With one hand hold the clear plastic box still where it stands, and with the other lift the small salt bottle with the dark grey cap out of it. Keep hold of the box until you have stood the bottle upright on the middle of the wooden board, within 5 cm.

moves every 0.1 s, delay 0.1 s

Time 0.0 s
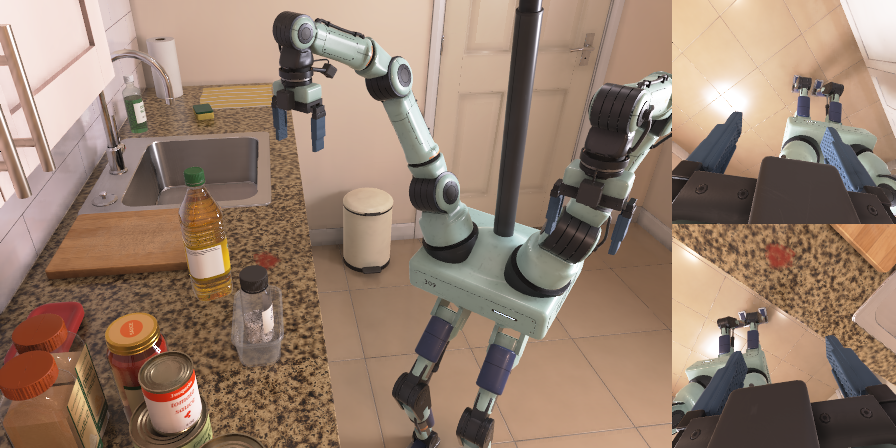C531 R480609512500600500422500562094e531585553 L604622436500600500422500562094e653582489

hold
R500501498499500500500 L496501499500501501500
R499502496498499501500 L490502498499501502493
R498504491495498502500 L477504495497503505500
R496507485492497504497 L462507491496505509494
R495510478489496505500 L447509488494508512500
R494513471486495507497 L436511486493510515494
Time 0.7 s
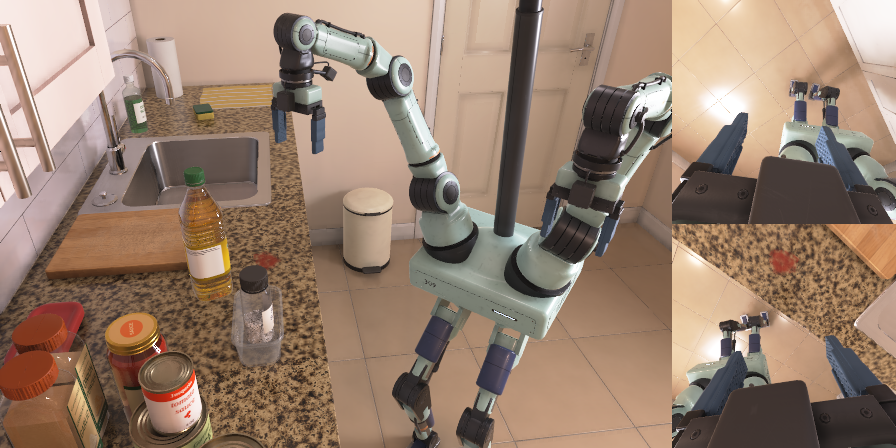C531 R479610509497600494420501560091e532585555 L597624434494600497424497565081e652582486

R493514467484494508500 L430512485492511516500
R493514466482493508500 L427512484492511517494
R493514466482493508500 L427512484492511517500
R493514465482493508497 L427511484492511518494
R493515465482493508500 L427511485492511518500
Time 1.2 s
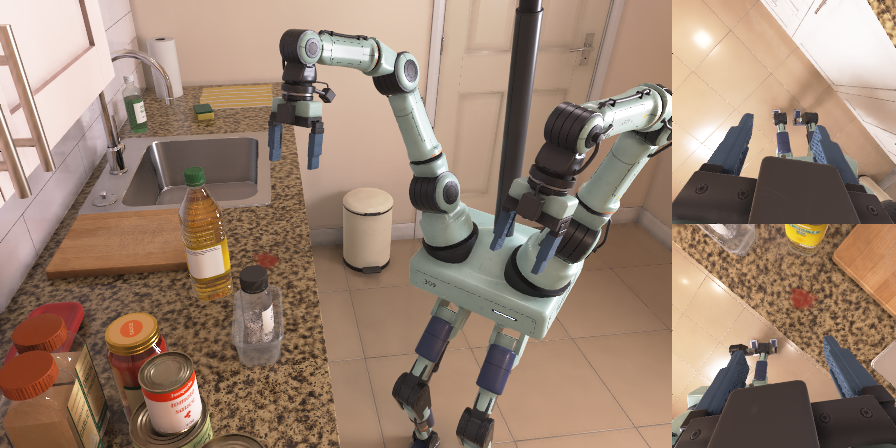C531 R476616496489595472415505552086e536584559 L569628428472596490436489576063e645583475

R493514465482493508500 L427511485492511518494
R493514465482493508500 L426511485492510518500
R493514465482493509497 L426511484491510517493
R493513465482493509500 L427510485491510517500
R494513466482493509500 L427510485491511517494
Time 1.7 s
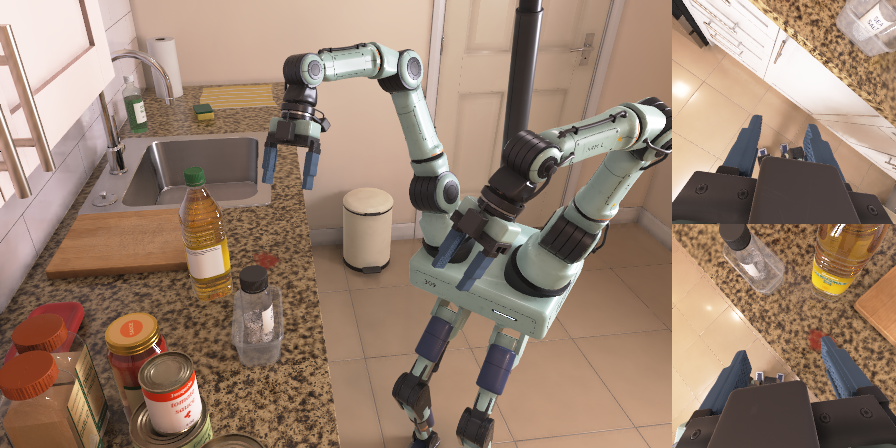C531 R473621482483584449410507542083e538583562 L540633422449585486450485585050e635586464

R494513466482493508500 L427509486492511518500
R494513466482493508497 L427510486492511518494
R494513466482493508500 L428510485492511518500
R494513466482493508500 L428510485491511518494
R494512467482493508500 L428509485491511518500
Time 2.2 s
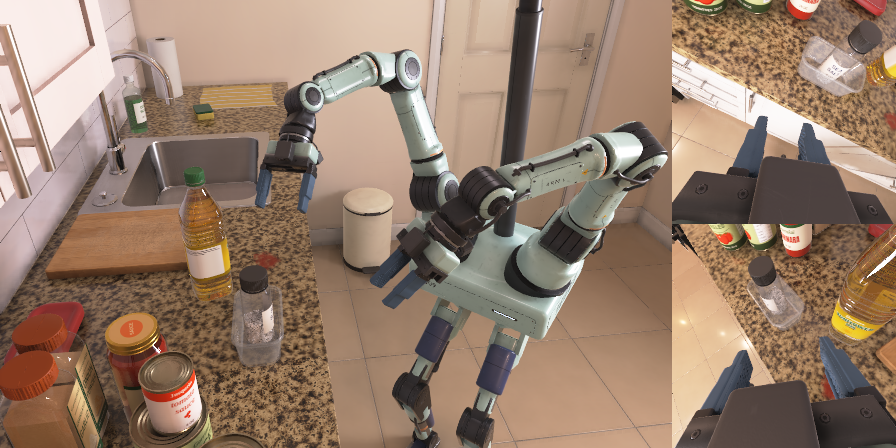C531 R471627468480567428405506532080e536584562 L512637416429570487467485593032e621594451

R495512467482493508500 L428509486491510518495
R495511470484494508500 L431509486492510517500
R495510473485494507497 L435508488492509516500
R496508479488496506500 L447507489494508513500
R496505485491497505500 L461505492495506510500
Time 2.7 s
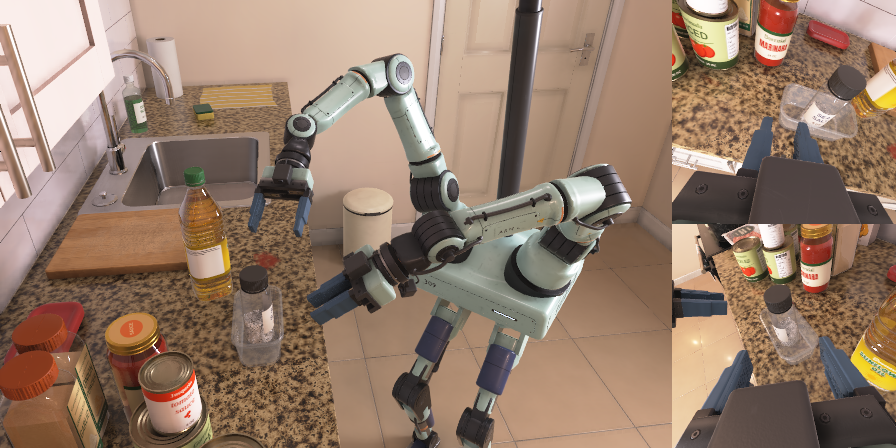C531 R469631456482547414402502522077e531586557 L484641411414551491484490598027e604610440

R498503491 L476503494
L488501497498502504500
hold
hold
hold
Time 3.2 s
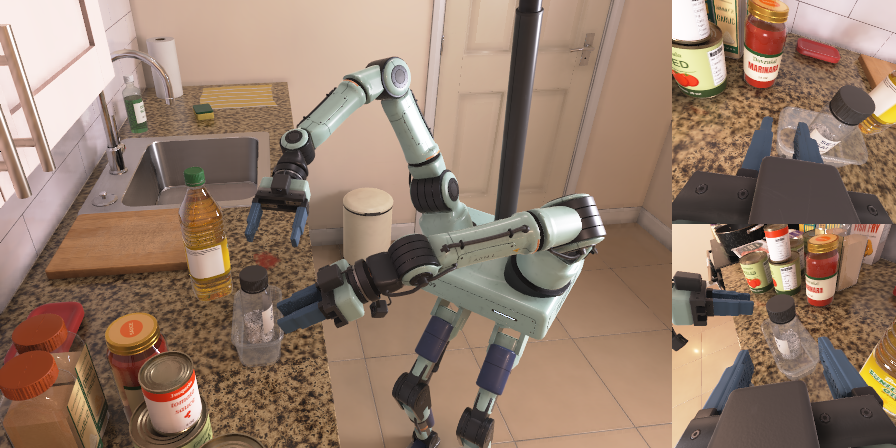C531 R468632453482541411402500520077e530586556 L476642409410544494489492599027e599615438

R500500499 L500501499
R499501495500499500500 L496503499
R498503490 L491507499500499500500
R496506479500498500500 L481513499
R494510470499497500500 L471520498
R492514458500496500500 L466526498500499500500
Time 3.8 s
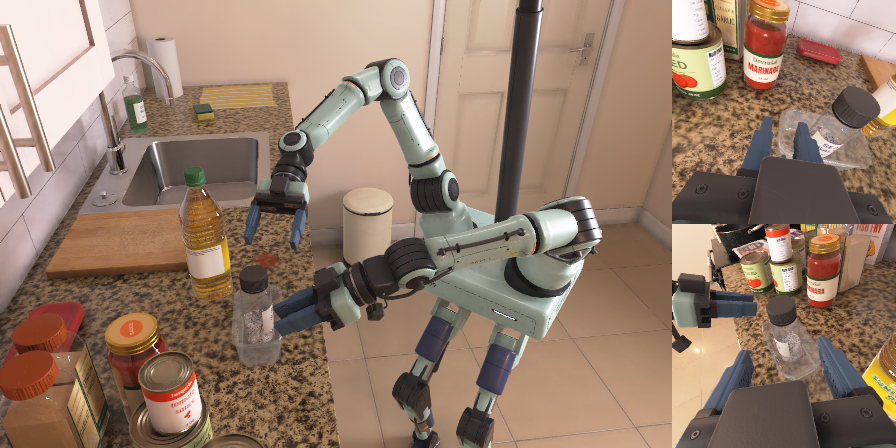C531 R467633449483541410402500519077e527587551 L473644409410544493489492599027e595619438

R490516452500496500500 L466530498
R490518452500496500500 L474526499
R492518456 L483520500
R494519463499498500500 L492512499
R495517470 L497506499500499500472
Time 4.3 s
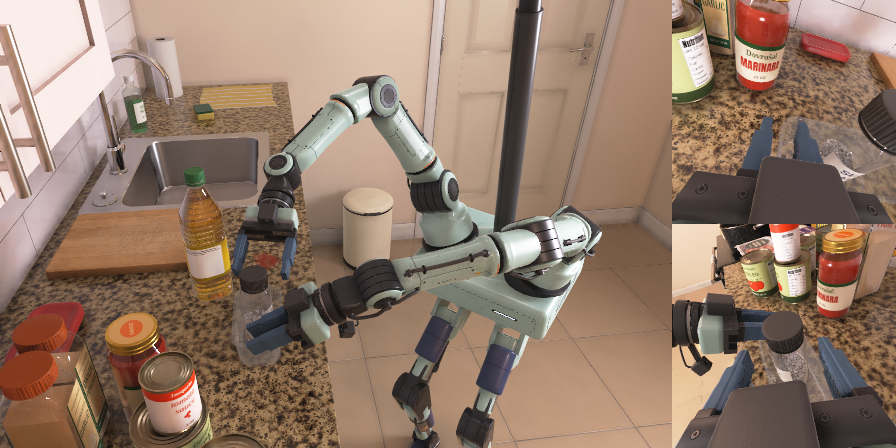C531 R464640431488541410401500513077e520593535 L462654408410544493488492599027e584628440

R496515477
R497511483
L500500501500500500500
hold
R500501499
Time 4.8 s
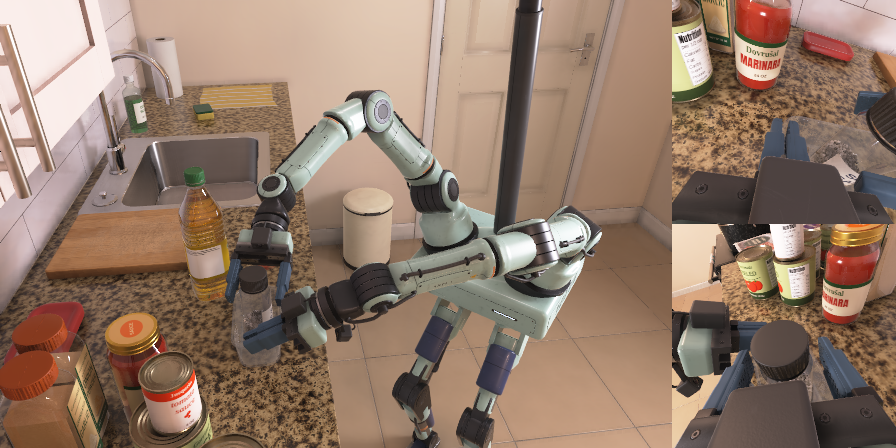C531 R463645423488541409401500513077e517597529 L461655408410544492487493599006e584628440

hold
hold
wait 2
R500500500500500500460
R500500500500500500460
R500500500500500500460
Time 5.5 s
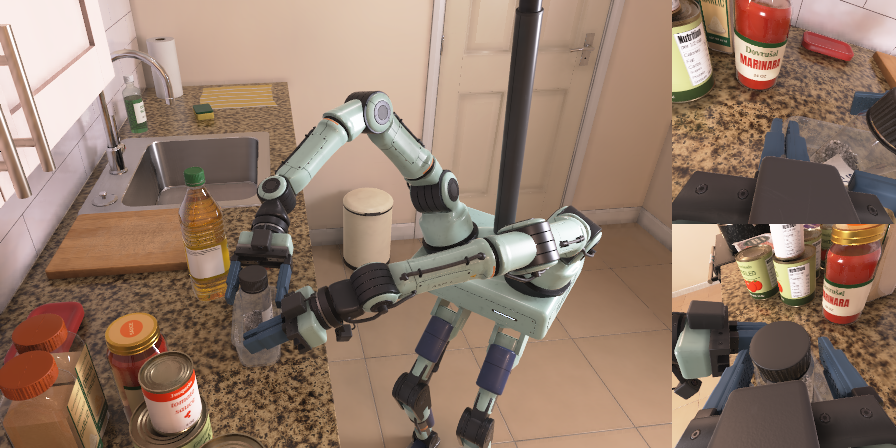C531 R463645423488540409401500513055e517597529 L461655408410544492487493599006e584628440

R500500500500500500490
R500498500500500500490
R500493500500500500490
R500482500
R500467500500500500500
R500456500
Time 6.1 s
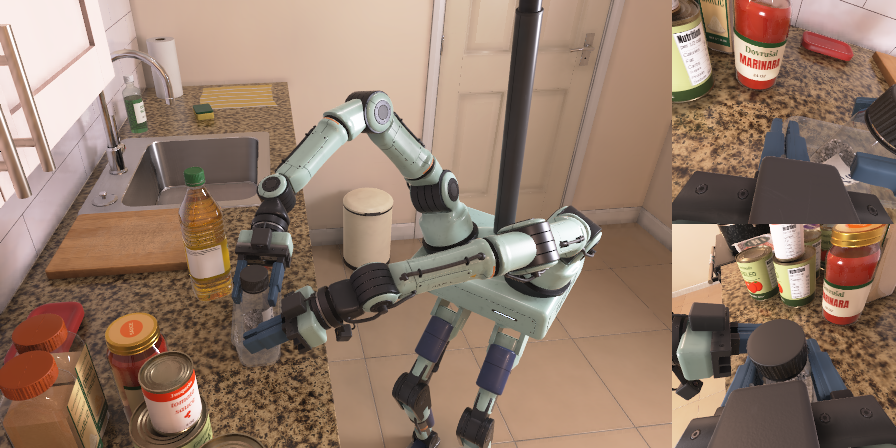C531 R463643423488541409401500513052e518596529 L461655408410544492487492599006e584628440

R500451500
R500455500
R500465500
R500477500
hold
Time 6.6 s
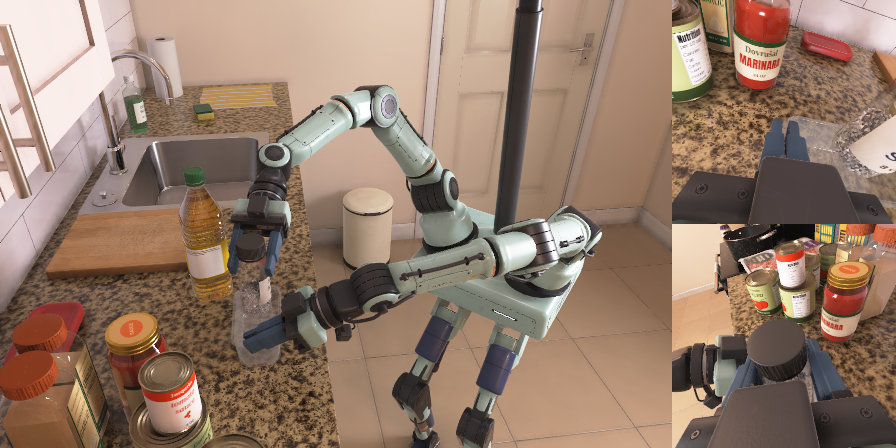C531 R463626423489541409401500513052e521594530 L461655408410544492487492599006e584628440

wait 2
R500499500
hold
R500499501
R500500506500501500500
R501500514500502500500
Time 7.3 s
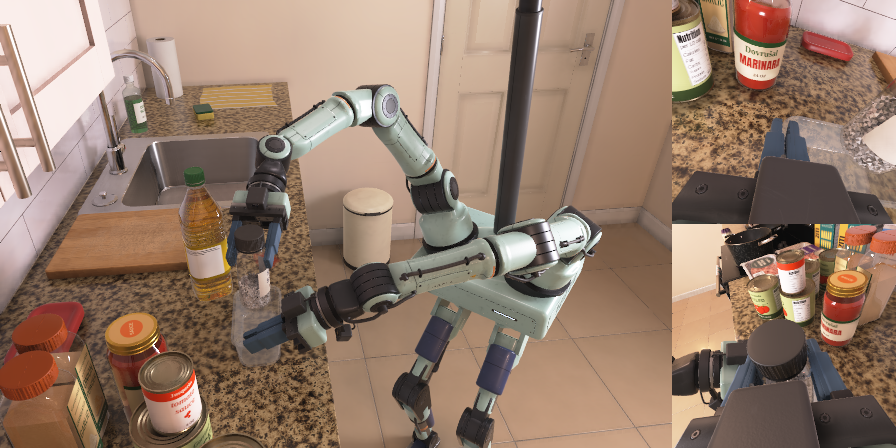C531 R463624423488541409401500513052e521594530 L461655408410544492487492599006e584628440

R501500529500505500500
R501499543500508500500
R501499557500511500500
R502499565500512500500
R502500570500512500500
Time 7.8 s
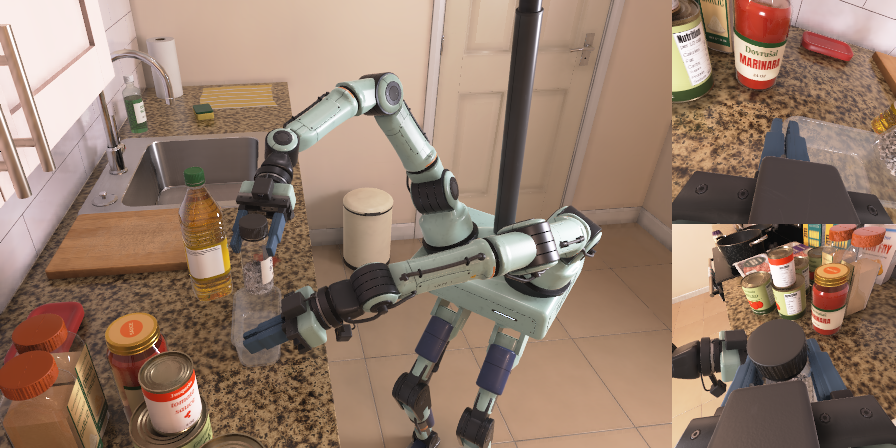C531 R463624437480540411402500522052e526588546 L461655408410544492487492599006e584628440

R502500571500513500500
R499501572501513500500
R495501571501514500500
R488501571501515500500
R480501569500516500500
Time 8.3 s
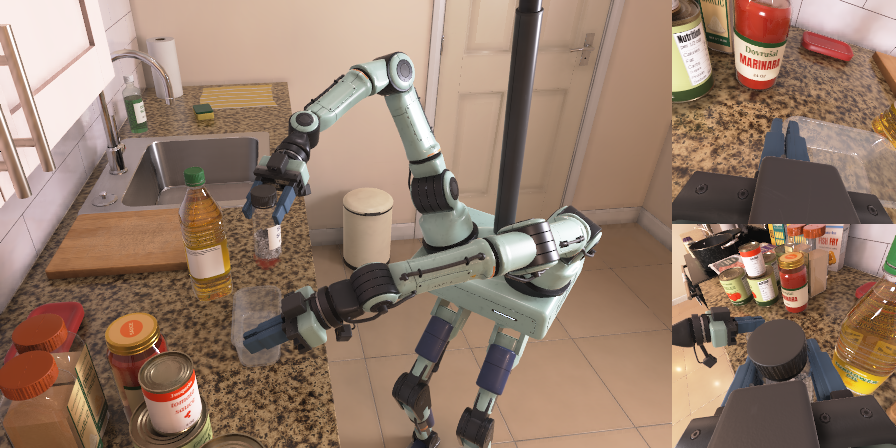C531 R463624466464541416408500539052e536585569 L461655408410544492487492599006e584628440

R469502565500517500500
R459502560500517499500
R449503552500517500500
R442503544500516500500
R436504534500516500500
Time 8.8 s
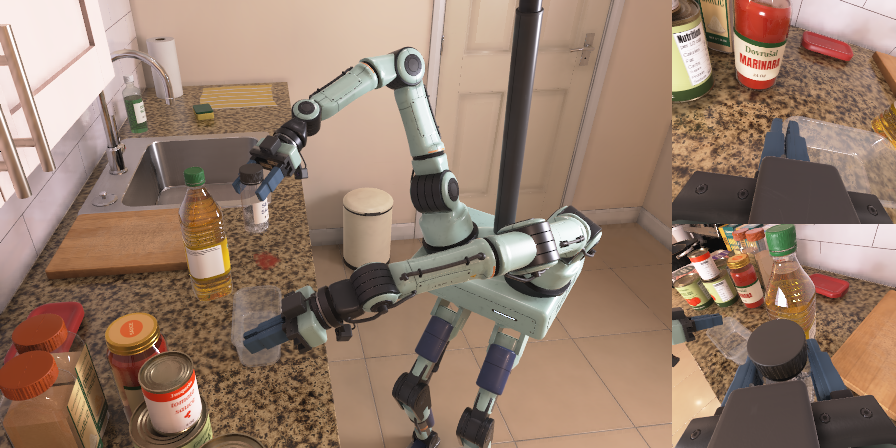C531 R449625490446541426419500559052e540586575 L461655408410544492487492599006e584628440

R432504526500515500500
R429504520500515500500
R429504516500514500500
R428504514500513500500
R429504513500513501500
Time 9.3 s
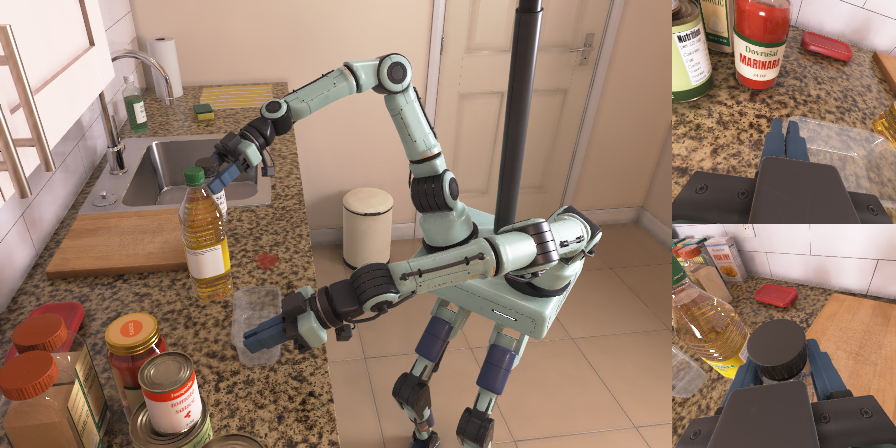C531 R422627500433541438433501574052e528587559 L461655408410544492487492599006e584628440

R428503513500513501500
R428503513500513501500
R428504513500513501500
R431508512500513501500
R442516509500511500500
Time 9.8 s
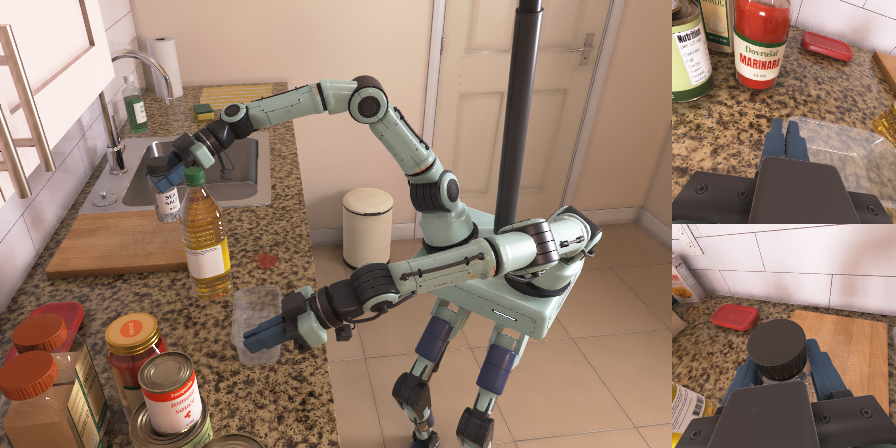C531 R393628505423541451446500584052e511600537 L461655408410544492487492599006e584628440

R455523507500509500500
R472527505
R484527503
R493524502
R498519501
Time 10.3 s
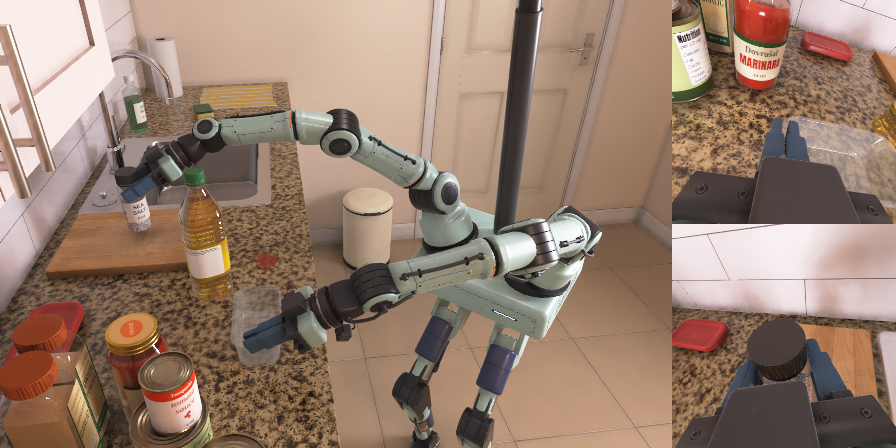C531 R378637508419541459455500589052e501612533 L461655408410544492487492599006e584628440

R500512501500501500500
hold
hold
hold
R500502500500500499526
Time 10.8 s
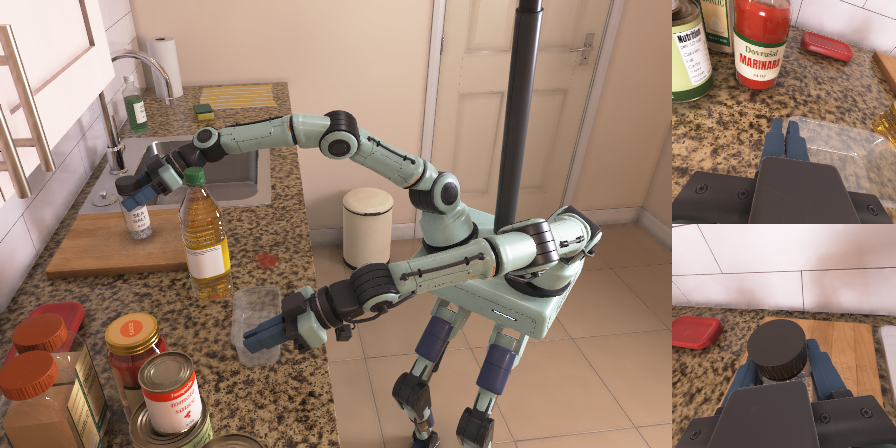C531 R378640508418540459455500589052e501612533 L461655408410544492487492599006e584628440

hold
hold
R500500500
R501499500
R505497502
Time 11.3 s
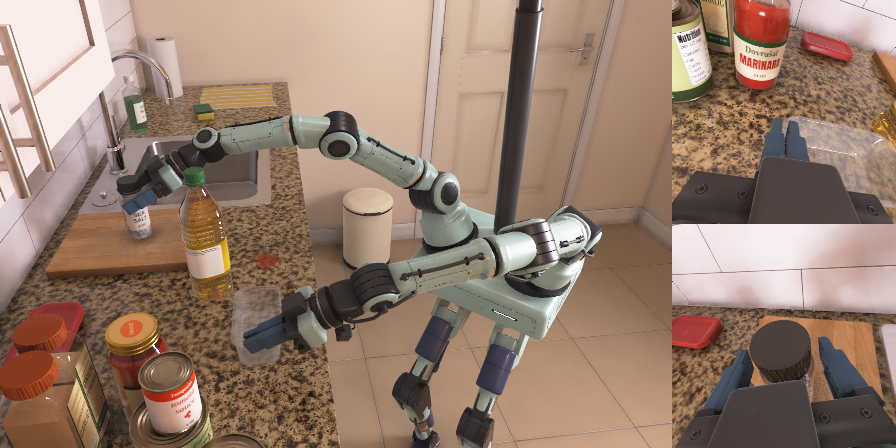C531 R378641508418541459455500589078e501612533 L461655408410544492487492599006e584628440

R511493505500500500505
R522485512
R534478517500500500510e532460517
R545471522e542452527
R552468525500499500504e548451537 L500500500
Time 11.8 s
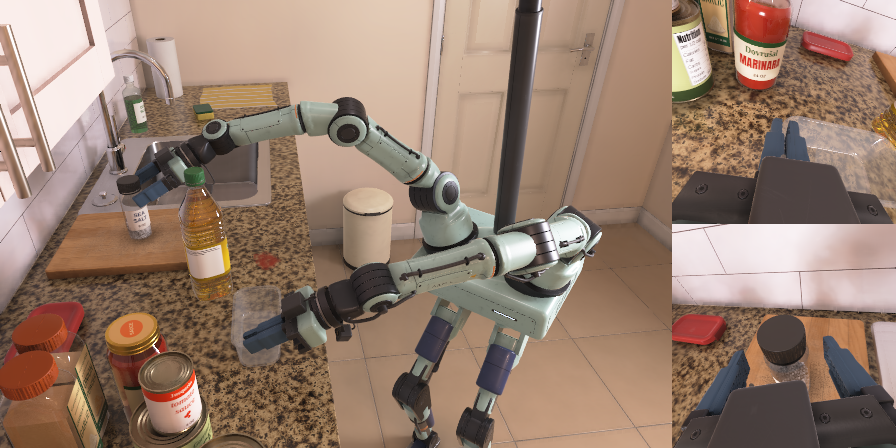C531 R387635512418541459455500590088e509601537 L461655408410544492487492599006e584628440

R552468526
R548471525 L500500500500500500520
R538478520
R527484514 L500499500
R515491508500500500500 L503495500
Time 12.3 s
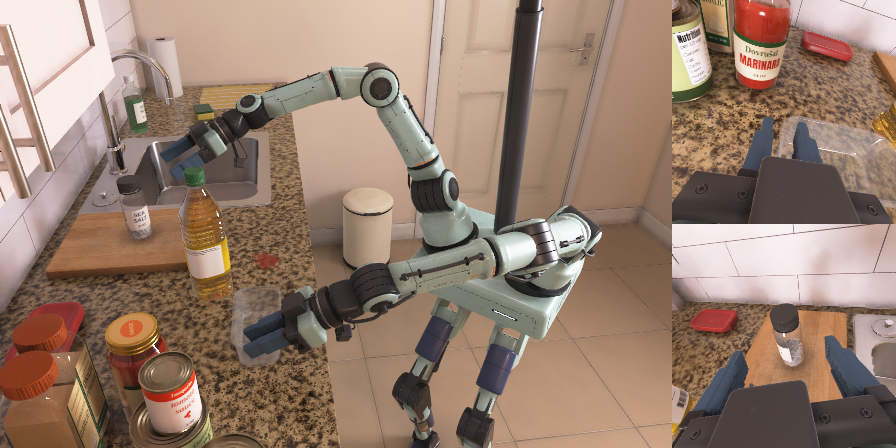C531 R405624521418541459455500589092e526588556 L461655408410544492487492599026e584628440

L508490500500500500509
L519479500
L529469500500500500528
L540460501
L547457503500500500523
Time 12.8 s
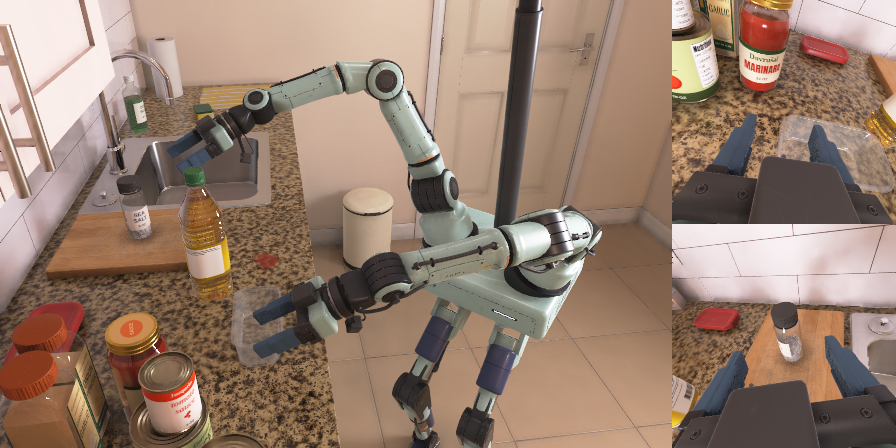C531 R407623522418540459455500589092e527587559 L469646408410543492487492599063e592620439

L549459503
L546463503500500499508
L536471503
L525479502
L514488502500501500500
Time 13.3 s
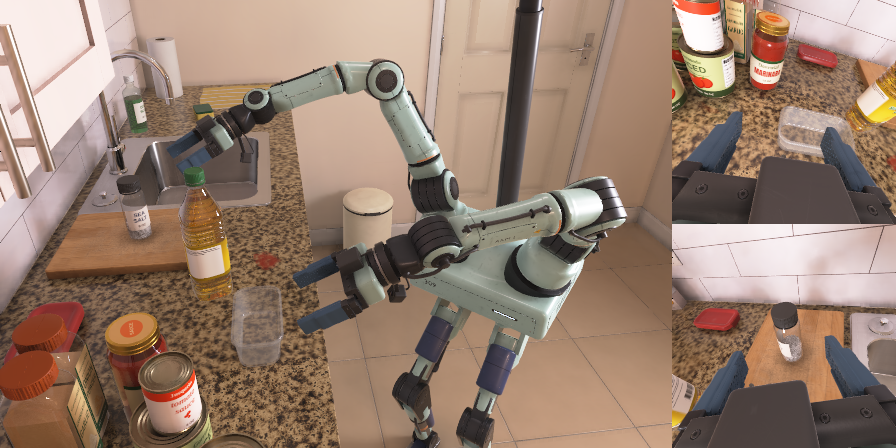C531 R407623522418540459455500589092e527587559 L486632410411544491487493599094e609607440

hold
hold
L500500500
hold
hold
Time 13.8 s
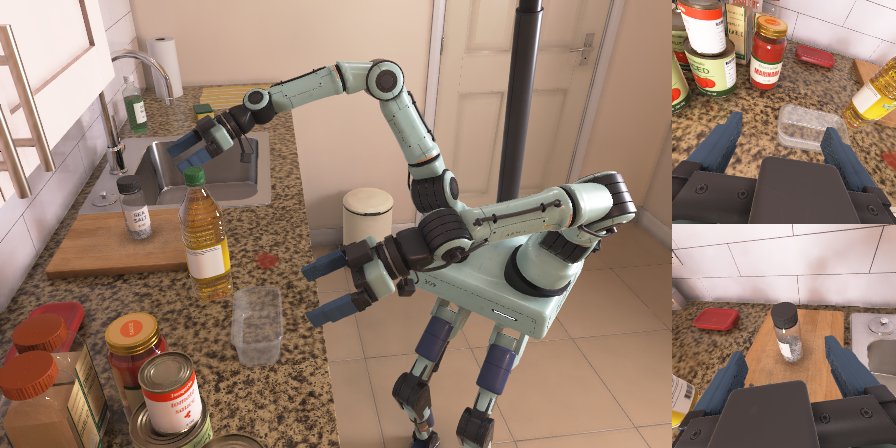C531 R406623522418541459455500589092e527587559 L487631410410544492488493599094e610606440

hold
hold
hold
hold
hold
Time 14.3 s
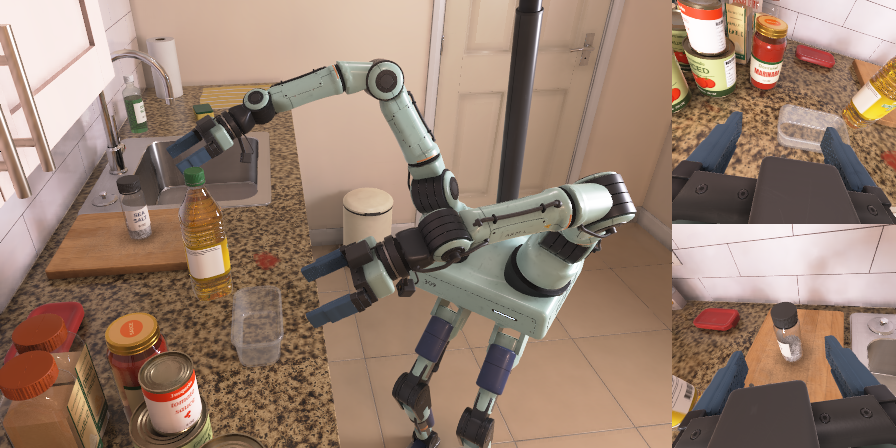C531 R406623522418541459455500589092e527587559 L487631410410544492488493599094e610606440

done
